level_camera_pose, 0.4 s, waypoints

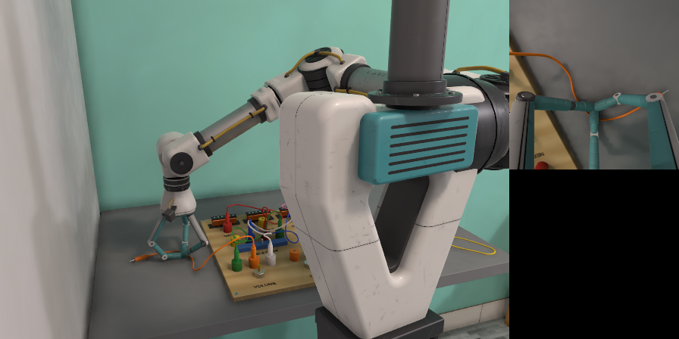R -181 536 879, 0 100 0, -84 0 54, 0, tips 0 -5 167, 5 3 168, -5 3 168. Base. Camera 516, 0 31 95, 100 1 0
R455634470500600500416500554000t500500500i500500500m500500500 B500500500

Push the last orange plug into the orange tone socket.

R454634476500600500414500551000t500505498i494496497m506496497
